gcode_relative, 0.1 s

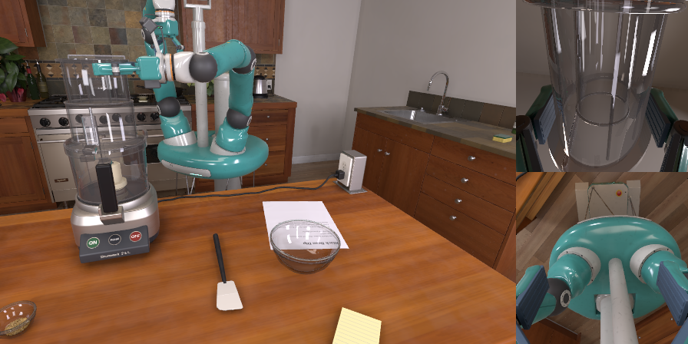R 302 41 452, 0 0 -100, 0 -100 0, 96. L 689 187 448, 61 -79 -2, 79 61 -1, 77. Camera 1192 840 493, -84 -40 -37, -44 90 3

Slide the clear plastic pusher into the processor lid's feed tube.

T2 G91 G1 X0.3 Y-0.8 Z-8.8 A0.0 B0.0 C0.0 S67.2
